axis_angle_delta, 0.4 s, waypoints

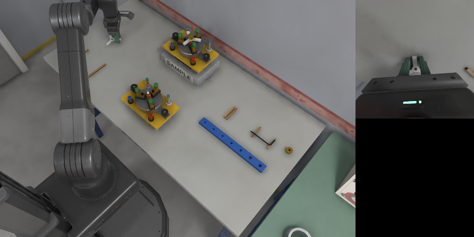R 576 480 15, 0 0 -100, -73 -69 0, 24. Base. Camera 34 -464 1068, 35 35 -87, 69 -72 -1

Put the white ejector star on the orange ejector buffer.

position: 0.0 0.0 -0.2; gripper: 0.0
base: 0.0 0.0 0.0
